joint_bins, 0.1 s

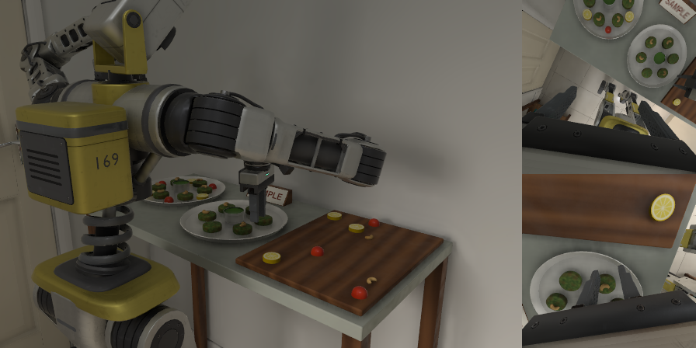R joints 69 34 -81 119 -107 96 -20, 348 -93 71, 0 0 -100, -98 -21 0, 33. L joints 125 64 -70 140 -47 108 -83, 218 218 332, 14 3 -99, 20 -98 0, 110. Torso joints 453. Base. Camera -491 -678 462, 79 54 -27, 56 -83 0

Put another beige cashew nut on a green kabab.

126 145 130 136 130 125 122 77 128 128 128 128 128 128 128 255 128 128 128 128
